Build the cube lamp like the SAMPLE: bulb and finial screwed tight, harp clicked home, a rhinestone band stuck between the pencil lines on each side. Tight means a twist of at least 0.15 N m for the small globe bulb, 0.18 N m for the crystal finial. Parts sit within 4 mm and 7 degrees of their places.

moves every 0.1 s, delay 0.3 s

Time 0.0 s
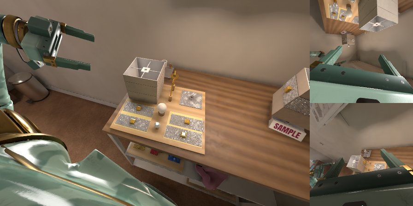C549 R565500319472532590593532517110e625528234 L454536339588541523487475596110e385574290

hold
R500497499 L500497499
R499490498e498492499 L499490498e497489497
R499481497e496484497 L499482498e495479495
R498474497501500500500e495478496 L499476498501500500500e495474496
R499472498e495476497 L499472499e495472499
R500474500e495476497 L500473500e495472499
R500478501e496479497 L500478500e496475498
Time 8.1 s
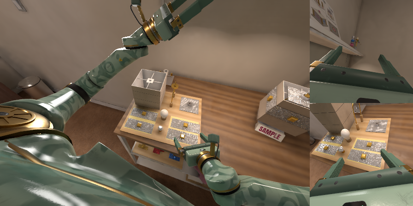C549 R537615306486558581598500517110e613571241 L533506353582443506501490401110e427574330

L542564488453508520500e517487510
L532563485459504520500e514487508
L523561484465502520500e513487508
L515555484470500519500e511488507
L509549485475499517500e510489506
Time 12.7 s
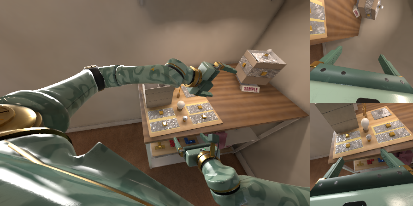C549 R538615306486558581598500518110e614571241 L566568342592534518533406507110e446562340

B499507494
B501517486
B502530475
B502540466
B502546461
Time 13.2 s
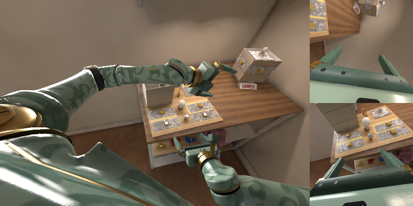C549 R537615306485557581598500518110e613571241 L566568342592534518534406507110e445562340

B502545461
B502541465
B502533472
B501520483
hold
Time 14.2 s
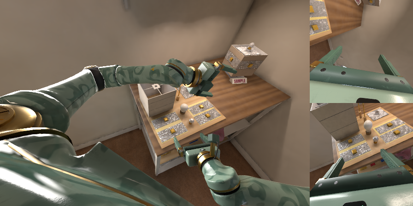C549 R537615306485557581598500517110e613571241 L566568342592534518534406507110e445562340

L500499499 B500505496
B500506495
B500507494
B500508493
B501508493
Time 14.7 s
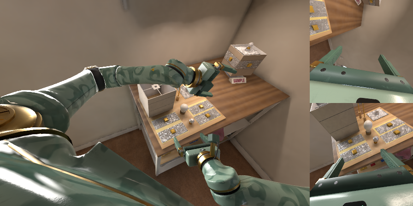C549 R537615306485558581598500518110e613571241 L566568342592534519534406507110e445563339

B501509493
B500509492
B500510492
B500510491
B500511491
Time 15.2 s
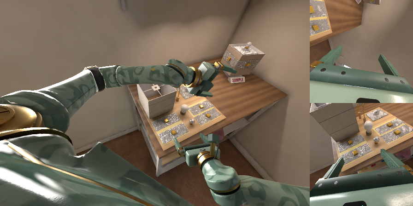C549 R537615306485557581598500518110e613571241 L566568342592534519534406507110e445563339

B500511491
B501511491
B501511491
B500511491
B500510491
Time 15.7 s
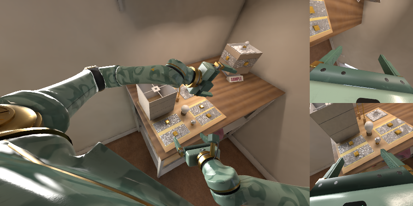C549 R537615306485558580598500518110e613571241 L566568342592534519533406507110e445563339

B500510491
B500510491
B500510491
B501510492
B501509493
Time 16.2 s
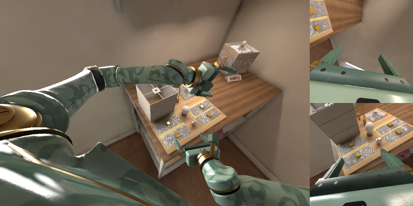C549 R537615306485558581598500518110e614571241 L566568342592534519533406507110e445563340

B500508493
B500508493
B500507494
B500506495
B500505495
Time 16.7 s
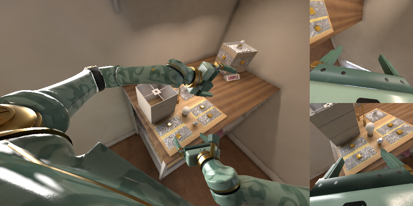C549 R537615305485558580598500518110e614571241 L566568342592534519533406507110e445563339

B500505496
B500504497
B500503498
hold
B500501499
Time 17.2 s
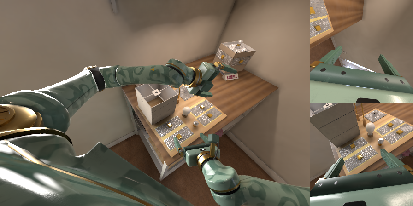C549 R537615306485558580598500518110e613571241 L566568342592534519534406507110e445563339

hold
hold
hold
hold
hold
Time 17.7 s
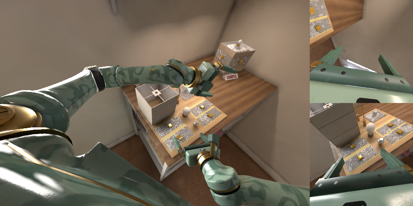C549 R537615306485558580598500518110e613571241 L566568342592534519533406507110e445563339

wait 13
B498502493
B494506477
B489510459
B486513449
B485514448
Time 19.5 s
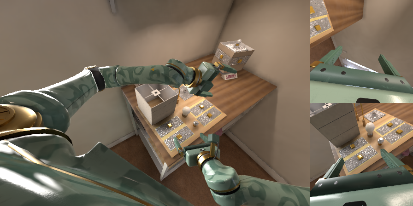C549 R537615305485558580598500518110e613571242 L566569342592534519534406507110e444563339

B488512456
B492508472
hold
hold
hold
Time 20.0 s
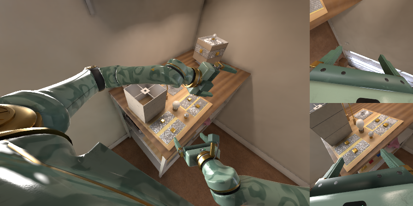C549 R538615306486557581598500518110e614571243 L566568342592534519533406507110e445563339

hold
hold
L495506502498498504497
L490513506495496510492
L484520509493494515500
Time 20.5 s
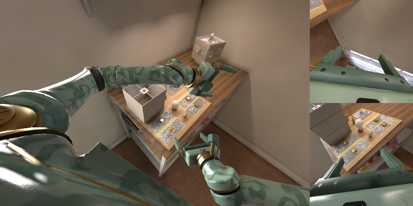C549 R537615306485558580598500518110e613571241 L566568342592534519533406507110e445563339

L480525511492493519493
L477530512490492522500
L475532513489491524494
L474532513489491524500
L473531513489490524493
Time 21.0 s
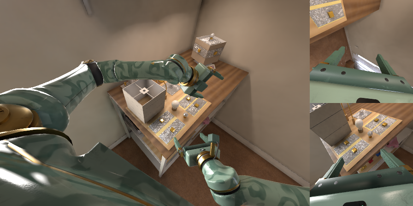C549 R537615306485558581598500518110e614571241 L559578346579557522553418522095e445558341

L472530512489490525500
L472529512489491525494
L473529512488491524500
L473527511489491523496
L476523509491492521500
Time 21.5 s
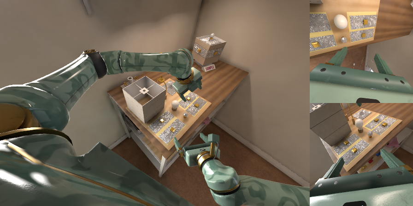C549 R537615306486558581598500518110e613571241 L544595353542589517576455548076e449550343

L481518507493493517500
L486513505494495512500
L491508503496497508500
L495504501
L498501500500499502497
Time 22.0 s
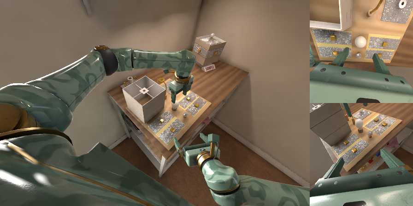C549 R537615306486558580598500518110e613571241 L532608358505600503577494564072e458547343

L500500500500500500497
L500499500500500500500
hold
L500499499
hold
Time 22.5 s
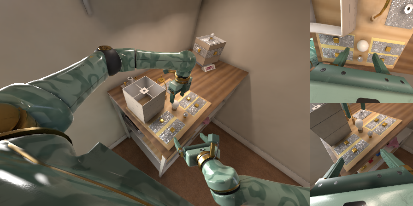C549 R537615306485558580598500518110e613571241 L530610359500600500576500565069e461547343

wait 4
L500500500
hold
L500500500
hold
hold
L499510501
L500520502500500499500
L500524502
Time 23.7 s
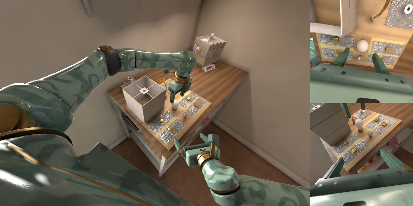C549 R537615306485558580598500518110e613571241 L530610359500600500575500566069e461547343

L500522502
L500520501
L500518500
L499516500
L500512500
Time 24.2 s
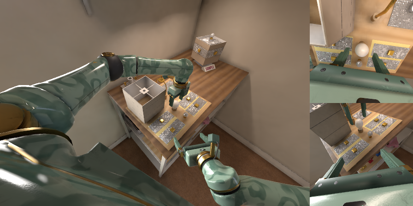C549 R537615305485558580598500518110e613571241 L530619360500600500576500566069e462552342

L500507499
hold
hold
L500499500499500500460
L500499500499500500460
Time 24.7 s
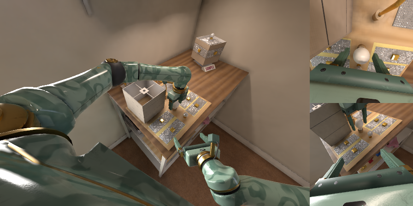C549 R537615305485558580598500518110e613571241 L530627361501600500575500566069e463556340

L500499500500500500460
L499499500501500500460
L499499500500500500490
L500500499500500499490
L500500499500500499490
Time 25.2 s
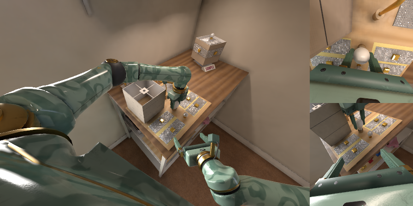C549 R537615306485558580598500518110e613571241 L530627361501600499576500566042e463556340

L500500500500500500500
hold
hold
hold
L499488500
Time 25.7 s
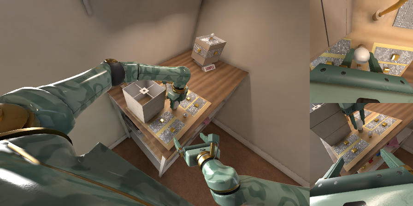C549 R537615306485558580598500518110e614571241 L530627361501600499576500566042e463557340

L499476500
L500468500500501500500
L500466499500502500500
L500458500500504500500
L500450500500507501500
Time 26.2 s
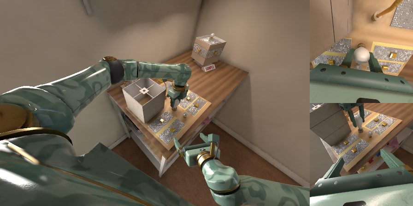C549 R537615305485558580598500518110e613571241 L530622361501600500576499565042e462554341

L500443500500509501500
L498439502500509500500
L489445507499504500500
L477456514499497501500
L462476524500488501500
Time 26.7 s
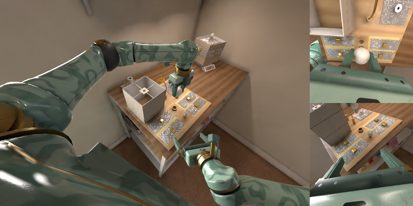C549 R537615306485558581598500518110e613571241 L530598360501600500582499558042e460541344

L452496531500480501500
L446503534500476500500
L446502534500476500500
L446501533501476501500
L446500533501476501500
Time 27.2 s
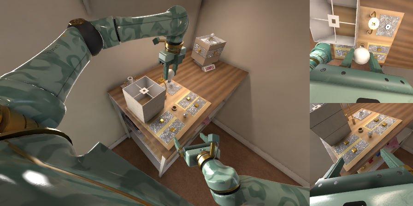C549 R537615306485557581598500518110e613571241 L515580370501600499574500567042e448530345

L446499534501476501500
L446498534500476501500
L450497531500478501500
L455498528501479501500
L466506523501482501500
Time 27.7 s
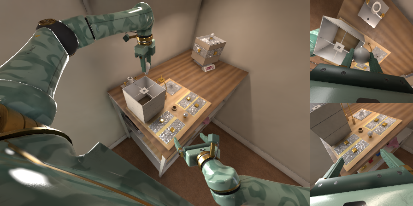C549 R537615306485558580598500518110e614571241 L486581388501600500537500593042e430529343

L476516518501485501500
L485524513501487501500
L489528510501488500500
L491529509500489500500
L491528509500490500500
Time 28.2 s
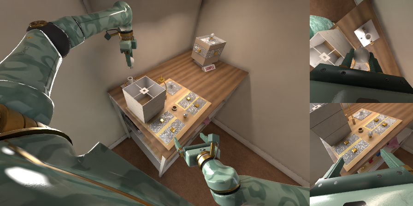C549 R537615306485558581598500518110e614571241 L465584402500600500501500600042e426531342

L493523508501492500500
L495517505501494500500
L498508502
L499502500500499500500
hold
